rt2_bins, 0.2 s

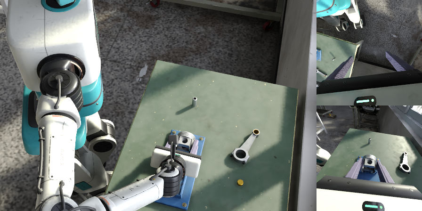R 360 -245 50, 36 74 -57, 90 -44 0, 56. L 358 257 274, 0 0 -100, 0 100 0, 128. Base. Camera 174 -863 1082, 10 59 -80, 99 -17 0

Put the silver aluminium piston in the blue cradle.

0 128 128 128 128 128 128 109 128 128 128 128 128 128 0 128 128 128
